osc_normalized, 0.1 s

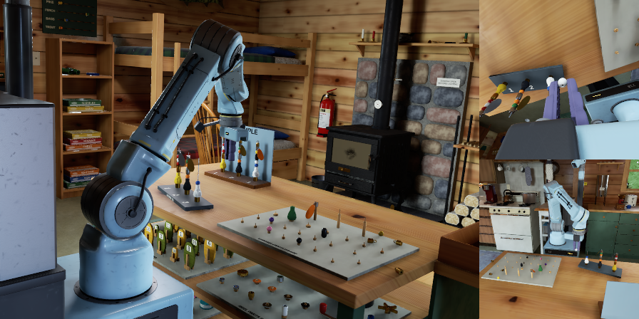R 540 210 160, 1 -1 -100, -22 -97 0, 12. Base. Camera -427 -871 432, 67 72 -19, 74 -67 6

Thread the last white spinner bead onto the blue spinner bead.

[-0.093, 0.096, 0.031, 0.001, -0.002, -0.023, 0.74, 0.000, 0.000, 0.000]
